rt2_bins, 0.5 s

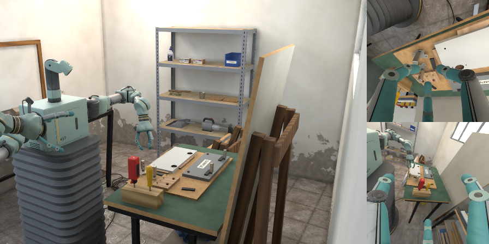R 375 -300 461, 19 94 -29, 95 -25 -17, 142, tips 0 -82 147, 71 41 147, -71 41 147. L 316 359 152, 27 -23 -94, -13 95 -27, 40, tips 0 28 147, 24 -14 146, -24 -14 146. Base. Camera 1343 -1160 859, -44 85 -29, 88 47 1

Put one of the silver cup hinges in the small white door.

0 128 128 128 128 128 128 0 128 128 128 128 128 128 128 128 128 131 109 113 160 152 68 183 128 128 128 128 128 128 128 128 128 128 128 128
